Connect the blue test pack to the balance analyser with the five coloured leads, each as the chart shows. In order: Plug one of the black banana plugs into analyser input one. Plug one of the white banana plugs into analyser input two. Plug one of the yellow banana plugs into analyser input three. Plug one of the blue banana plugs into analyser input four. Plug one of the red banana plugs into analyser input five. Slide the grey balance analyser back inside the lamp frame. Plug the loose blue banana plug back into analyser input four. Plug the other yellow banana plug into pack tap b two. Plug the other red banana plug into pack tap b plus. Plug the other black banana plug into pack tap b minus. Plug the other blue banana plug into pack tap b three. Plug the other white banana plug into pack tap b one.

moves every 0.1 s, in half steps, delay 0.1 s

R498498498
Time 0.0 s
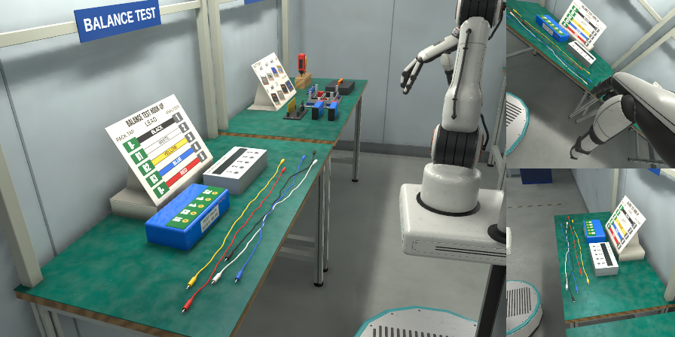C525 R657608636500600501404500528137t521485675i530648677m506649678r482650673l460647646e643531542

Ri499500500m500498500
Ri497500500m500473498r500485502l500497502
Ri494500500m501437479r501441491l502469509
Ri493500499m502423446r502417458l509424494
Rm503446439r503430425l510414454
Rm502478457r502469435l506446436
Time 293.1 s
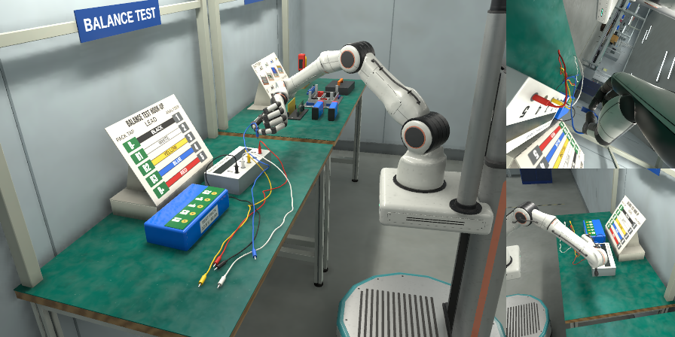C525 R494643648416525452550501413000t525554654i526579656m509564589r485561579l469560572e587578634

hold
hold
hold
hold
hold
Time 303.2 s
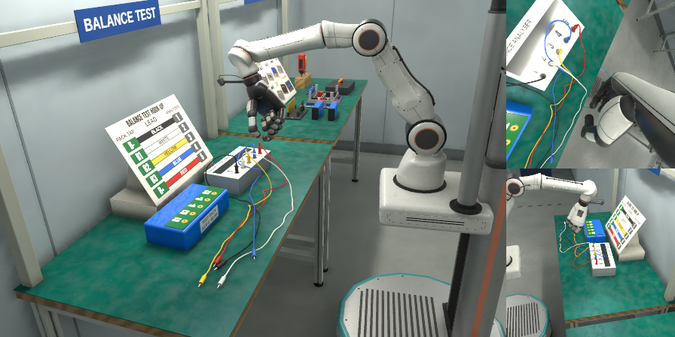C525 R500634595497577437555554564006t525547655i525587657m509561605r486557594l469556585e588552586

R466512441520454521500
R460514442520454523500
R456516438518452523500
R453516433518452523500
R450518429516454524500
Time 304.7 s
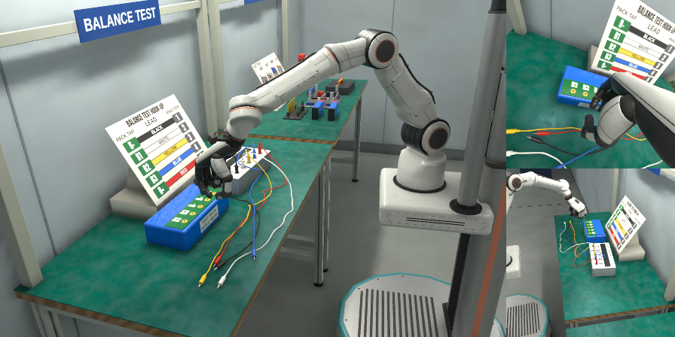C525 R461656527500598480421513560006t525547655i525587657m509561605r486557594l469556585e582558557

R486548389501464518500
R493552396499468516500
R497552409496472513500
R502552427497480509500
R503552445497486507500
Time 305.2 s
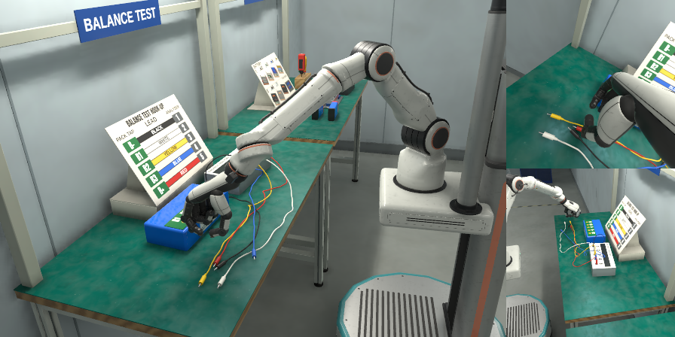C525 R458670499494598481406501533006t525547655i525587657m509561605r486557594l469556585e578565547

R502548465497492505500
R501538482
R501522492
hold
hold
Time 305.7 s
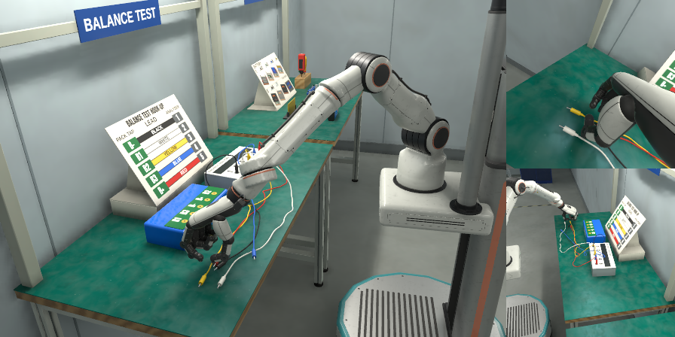C525 R458680491493598479404499528006t525547655i525587657m509561605r486557594l469556585e575569544

hold
hold
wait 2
R503498504
R503498506
hold
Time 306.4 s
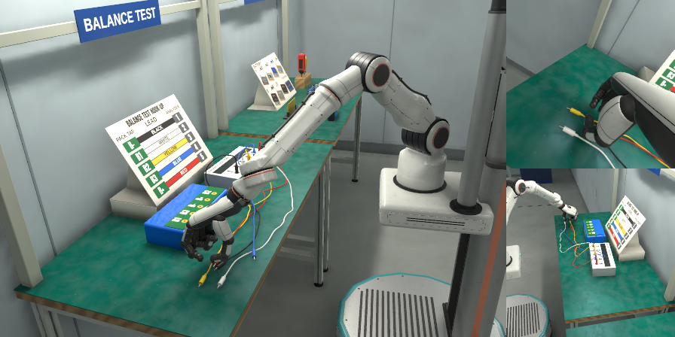C525 R458680492493598479404499528006t525547655i525587657m509561605r486557594l469556585e575569544

hold
hold
R497518505498498500500
R493540507498498498500
R495544509
R500528502
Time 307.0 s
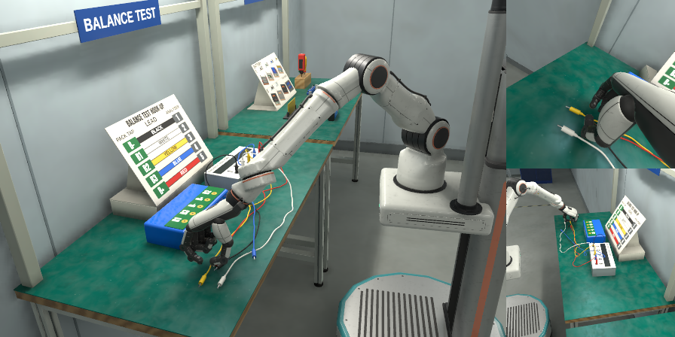C525 R457686493494597478404500527006t525547655i525587657m509561605r486557594l469556585e572572544

R502512502
R502502502
hold
R502498502
hold
R502502502
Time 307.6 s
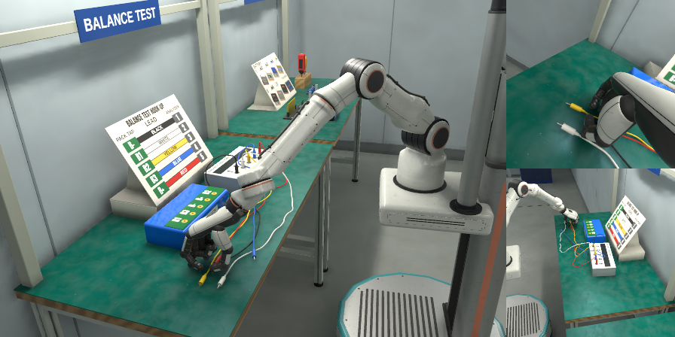C525 R457689493494597478404500528006t525547655i525587657m509561605r486557594l469556585e572573544

R502506502
R502510502
R502510500
R502510500
R502496502
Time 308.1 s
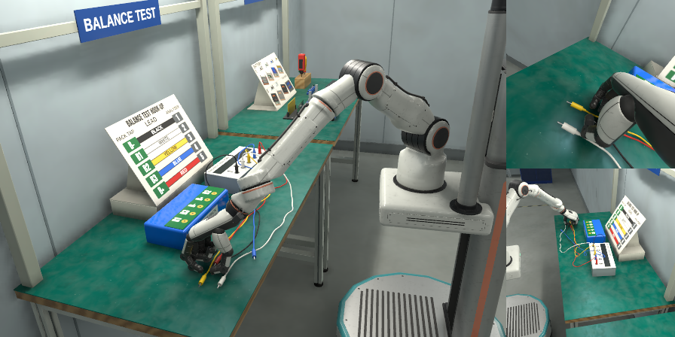C525 R457691493494597478404500527006t525547654i525587656m509561605r486557594l469556585e571574543

Rt500499501
hold
hold
hold
hold
R501498492
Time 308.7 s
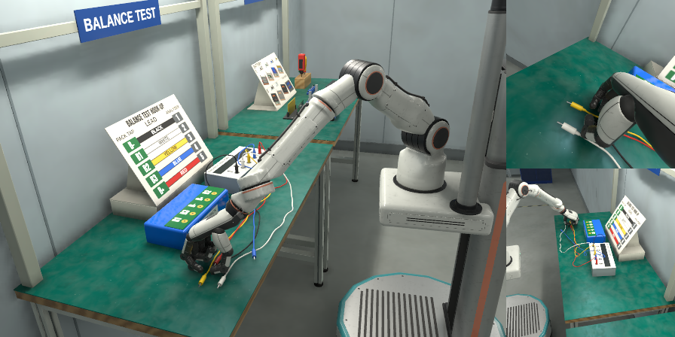C525 R457691493494597478404500527006t525547655i525587657m509561605r486557594l469556585e571574543

R499498482
R496498478
R496500478
R497502482
R498506488
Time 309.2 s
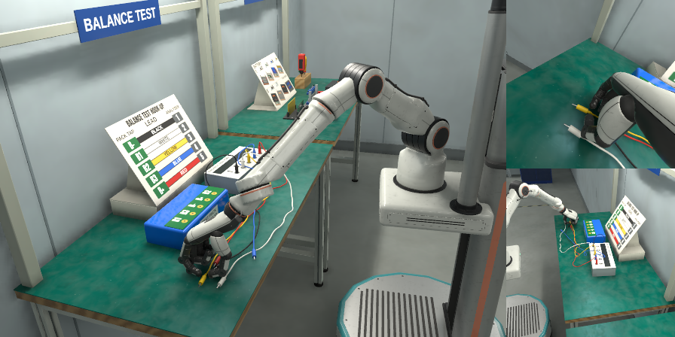C525 R456691488494597478404500527006t524547654i525587657m509561605r486557594l469556585e570576541

R499506492t500499500
hold
hold
Rt500499501i499501501
Rt501501501i500498501
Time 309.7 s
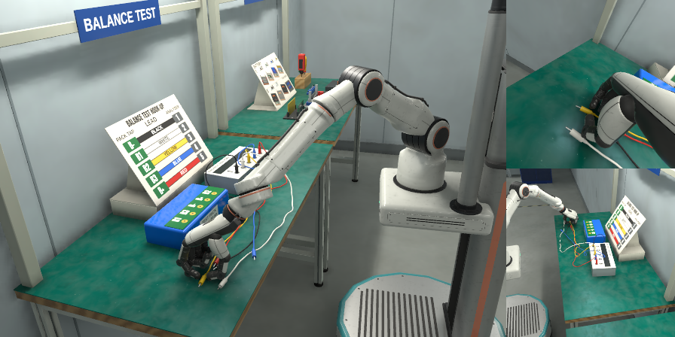C525 R455691487494597478404500527006t524547654i525586656m509561605r486557594l469556585e570577540

R504502501t500504501i500496501
hold
R504502501t500504500i500495500
R502500502i500495500
Rt500503500
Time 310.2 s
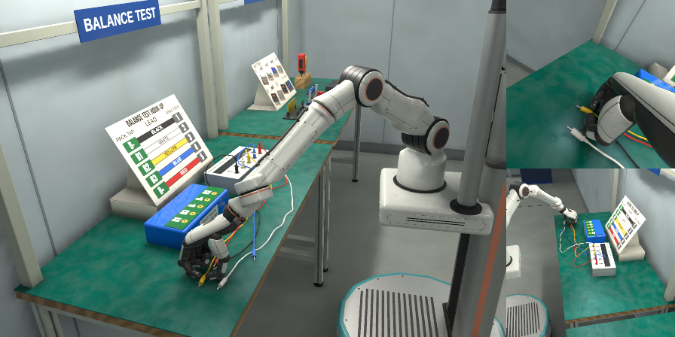C525 R455691486494597478404500527000t524551654i526582656m509561605r486557594l469556585e570577540

Rt500499500i500499500
Rt501503498i501496497m500500497r500500497l501500497
Rt501507496i501492495m500499495r500500496l501501496
Rt501509496r500500496
Rt501509497i501492497m500500495r500500496l501501496
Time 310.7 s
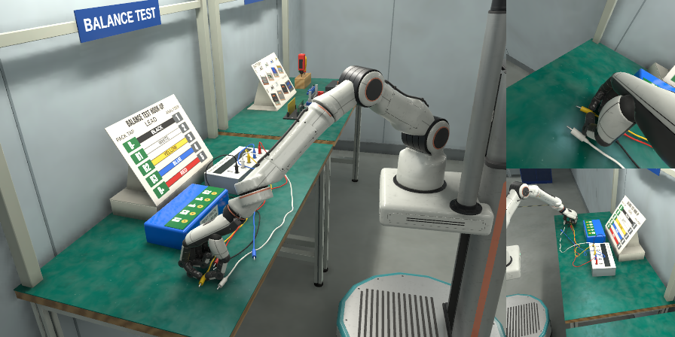C525 R455691486494597478404500527000t524552653i526579655m509561601r486557591l470556582e570577540

Rm500500495r500500496
R502500502t501505498i501495498r500501496l501501497
Rt501502499i501497499m500500496r500501496l500501497
Rt501504499i501496498m500500496r500501496l500501497
Rt501505498i501495498m500500496r500501496l500501497
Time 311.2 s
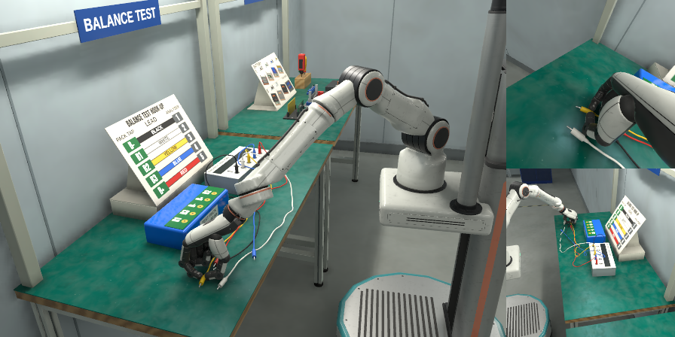C525 R455691486494597478404500528000t525552653i526579656m509561595r486558585l470558577e570577540

R502500502t501507498i501494497m500501497r500501496l500501497
Rt501508497i501493497m500501497l500501497
Ri501492496m500502498r499502498
Rt501509497m500502498
Ri502491496r499502499
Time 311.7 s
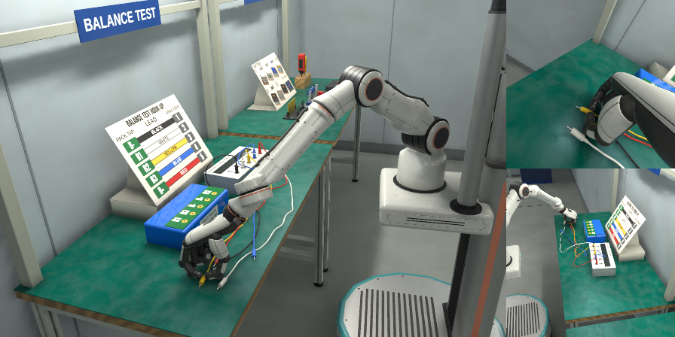C525 R455691486494597478404500527000t525553653i526578656m509563590r486560580l469559572e570577540

Rt501509496
hold
hold
hold
hold
R505482503498500502500t501513495i501488494
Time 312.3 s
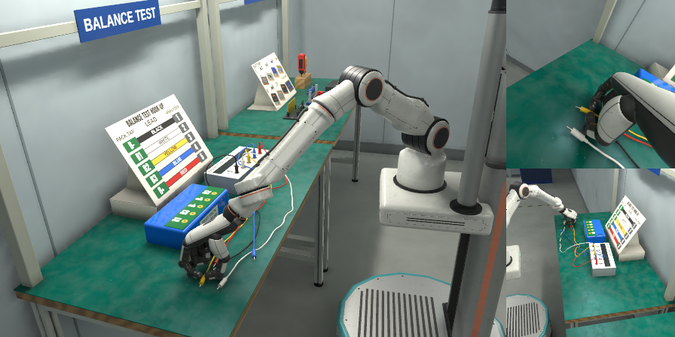C525 R455691486494597478404500528000t525553653i527578656m509564589r485561580l469559572e570577540

R505466505499500504500t502513494i502487493
R505446507499496506500t502512495i502488494r500501499
R506436509501490506500t501508497i501492497
R506430511503482508500t501506497i500494497
R508430511506476509500t501507497
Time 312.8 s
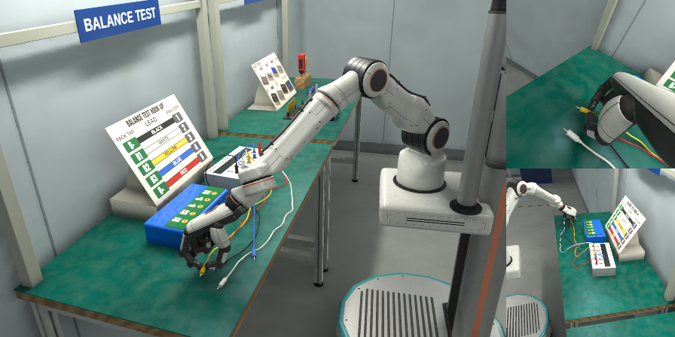C525 R456679488490597478403495522000t524553654i526578657m509564589r486561579l469559572e575568544

R512434514508470511500t502507497
R515436520510466513500t502509496i502492495
R519438529512464514500t502510496i502490495
R524438537515464516500t502512495i502489494
R529440542517462518500t502513494i502488493
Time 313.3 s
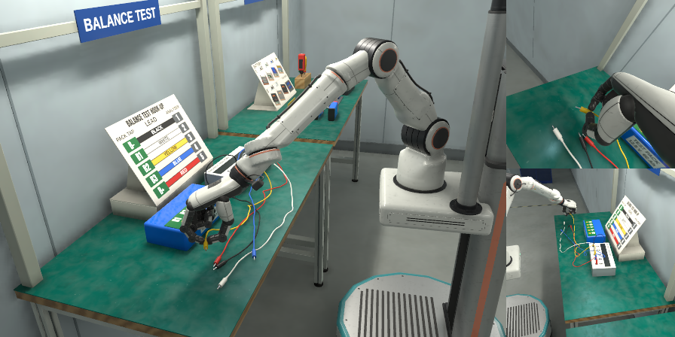C525 R459662494484597484402482491000t524553654i527578657m509564589r486561579l469559572e585557553

R532442548517462519500t502514493i502487492
R540436562523460529500
R552428581530454538500t503515493i502486493
R555438580532458537500
R547460565527470530500
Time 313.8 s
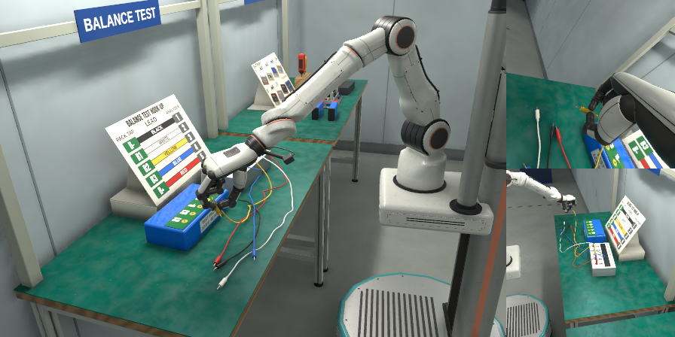C525 R467643512460592497421464450000t525554654i528578657m509564589r486561579l469559572e604544567

R536474557524476524500
R535474567529478528500
R539472581534478533500
R541476589536482537500
R537484591538484536500
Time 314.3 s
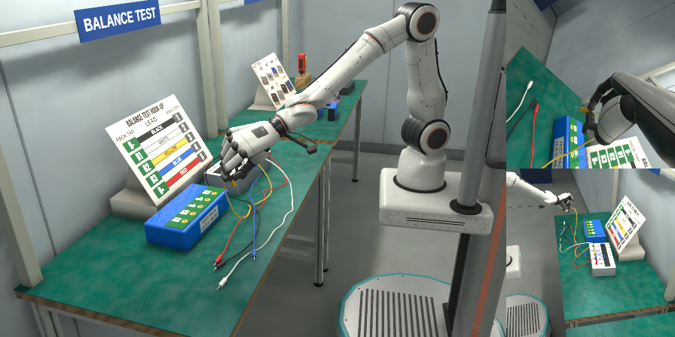C525 R476633531434574509447462424000t525554655i528578657m509564589r486561579l469559572e620540574

R531492594542488534500
R527498595544492531500
R519504592541496530500
R508510586539500526500
R492516576536502523500
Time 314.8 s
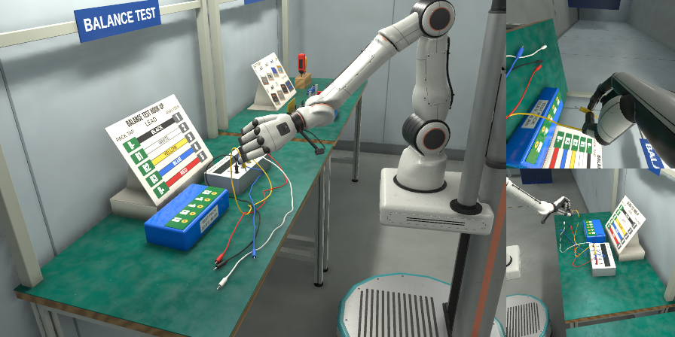C525 R482630556413543524465480409000t525554655i528578657m509564589r486561579l469559572e627539577

R477520571535502519500
R451528559529502514500
R426534546522502511500
R420536533513502506500
R427530522504502501500
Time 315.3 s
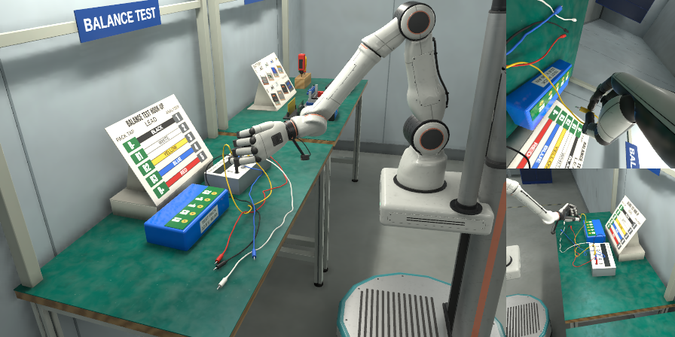C525 R469637573409523533466500406000t525554655i528578657m509564589r486561579l469559572e607543579

R439524514
R453518512500502500500
R475510506
hold
Rt503514493i500487493
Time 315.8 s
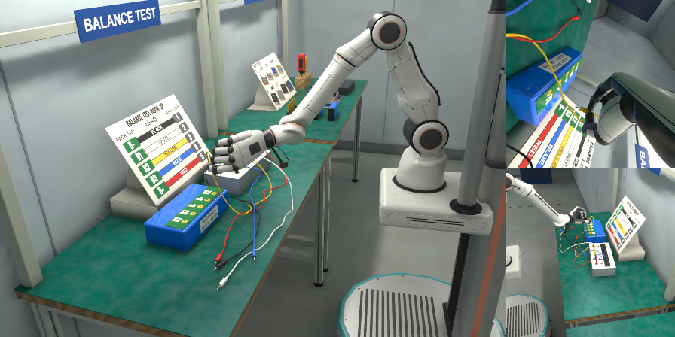C525 R456642576409522535464501407000t525554655i528578657m509564589r486561579l469559572e596547580

R502496502t502509495i499491495
Rt502507497i500494497
hold
hold
hold
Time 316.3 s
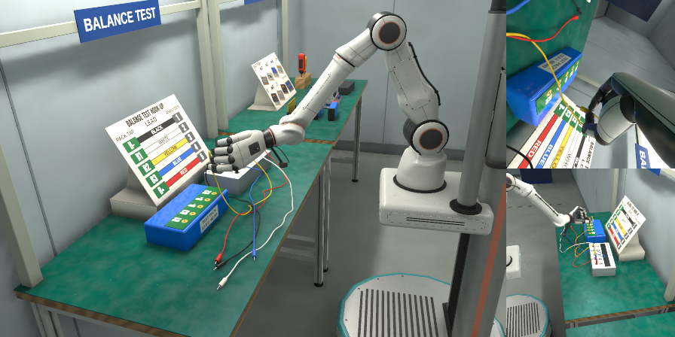C525 R457642576409522535464501407000t526553655i526578657m509564589r486561579l469559572e596547580

R505500503
R507508519498500502500
R512518535
R512536537499500504500t501508496i501493496
R511550529501500506500t501507496
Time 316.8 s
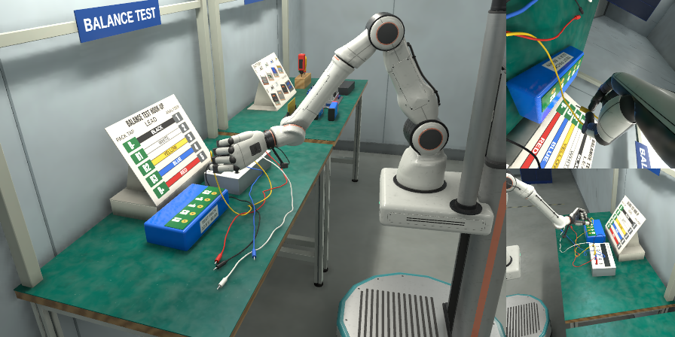C525 R458645581409522535464499407000t526553655i526578657m509564589r486561579l469559572e593549582

R507550515t501508496
R503538506t502509495i502491495
R502520502t502511495i502490495
Rt501507497i501494497
R502498500
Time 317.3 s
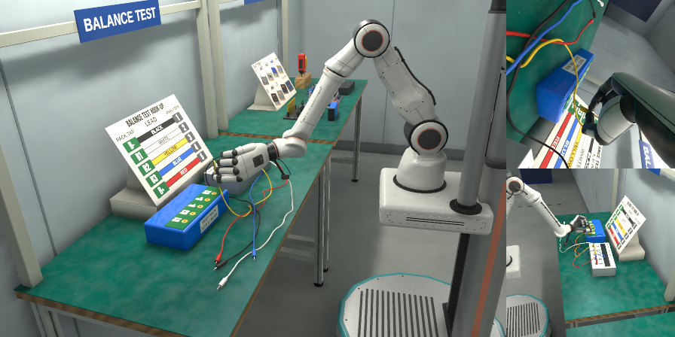C525 R459655584408519535464499407000t526553654i526578657m509564589r486561579l469559572e586553584

hold
hold
hold
R499506496
R497514492
R496516486
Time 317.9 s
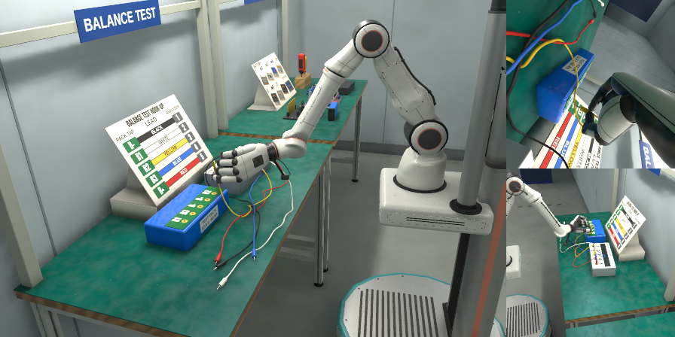C525 R458656583408520535464499407000t526553655i526578657m509564589r486561579l469559572e585554584

R493512485
R493508481
R493504479
R495500481
R495500483
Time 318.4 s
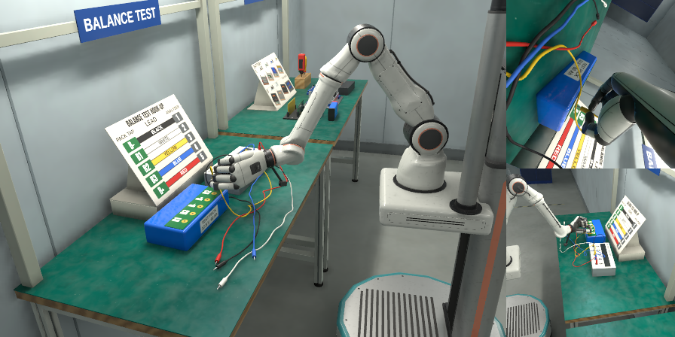C525 R456659578408520535464499407000t526553655i526578657m509564589r486561579l469559572e582556581

R498500490
hold
hold
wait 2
R502496500
R500498500
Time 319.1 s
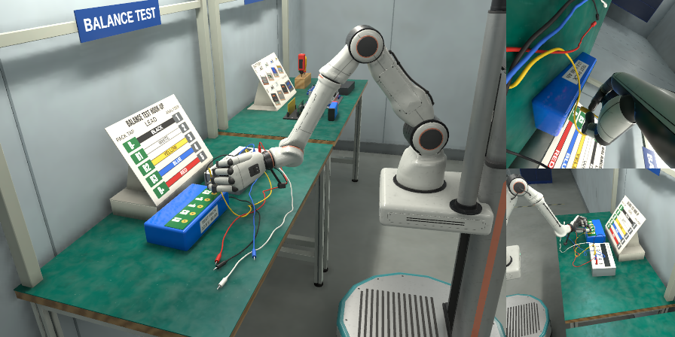C525 R455660576408520535464499407000t526553655i526578657m509564589r486561579l469559572e581556581

hold
R502502500
R502504500
R502506502
R502504502
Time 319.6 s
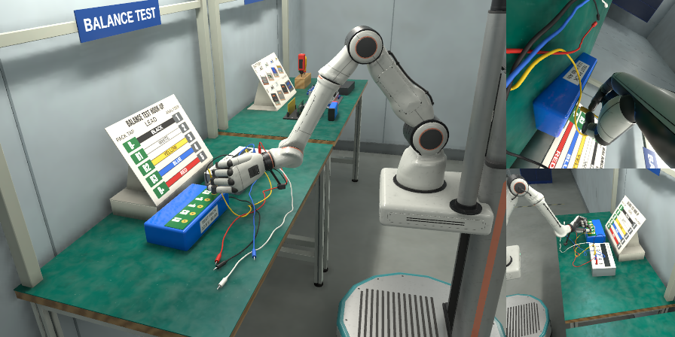C525 R455661576408520535464499407000t525553655i526578657m509564589r486561579l469559572e580557581

R504506501t501508496i502492495
Rt501510496i502490495
Rt502511495i502489494
Rt502513494i502488493
Rt503514493i503486492
Rt503515493
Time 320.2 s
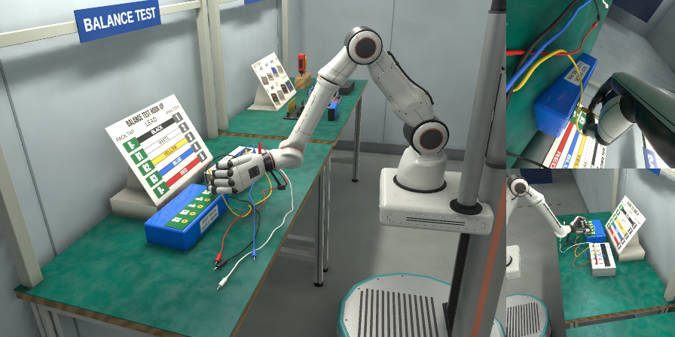C525 R455661576408519535464499407000t524554654i526578657m509564589r486561579l469559572e580557581

R503502504
hold
R501502506
hold
hold
